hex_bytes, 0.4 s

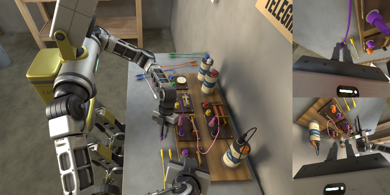R 125 586 240, 23 67 71, -95 0 30, 24. L 67 774 444, -8 91 -40, 82 -17 -55, 11. Base. Camera 845, -1 75 66, 100 2 0

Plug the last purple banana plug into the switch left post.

800800800800800800C7679F9CA75F732BC5CF2FFF800800800
